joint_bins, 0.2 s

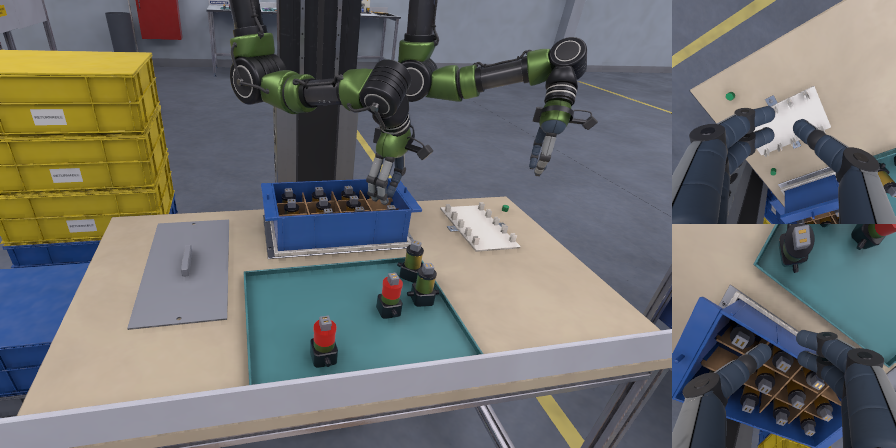R joints -38 6 97 36 -104 95, 377 79 154, 5 -6 -100, 67 -74 8, 25, tips 0 -21 145, 12 20 146, -12 20 147. L joints 54 -5 115 41 -103 107, 342 461 189, 0 0 -100, 85 -53 0, 17, tips 0 18 146, 12 -17 147, -12 -16 146. Torso joints 844. Base. Camera 1145 -202 561, -83 19 -52, 19 98 5

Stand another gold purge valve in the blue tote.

134 157 91 119 118 94 50 128 128 128 128 128 128 128 128 128 128 128 128 128 128 128 34 128 128 128 128 128 128 128 128 128 128 128 128 128
